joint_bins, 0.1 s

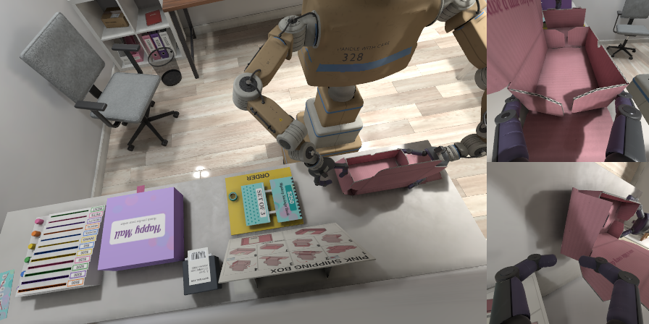R joints 91 47 -104 90 -40 16 44, 489 -194 900, 21 59 -78, -15 81 57, 31, tips 0 -24 130, 0 24 131. L joints 61 28 -77 55 -49 38 115, 463 93 830, 0 -88 -47, -100 0 0, 126, tips 0 79 144, 0 -80 144. Torso joints 486. Base. Camera 789 -488 1767, -45 -5 -89, 13 98 -12

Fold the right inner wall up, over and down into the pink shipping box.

122 129 128 123 134 134 123 63 128 128 128 128 128 128 128 128 128 128 128 128 128 254 128 129 127 128 126 127 128 128 128 128
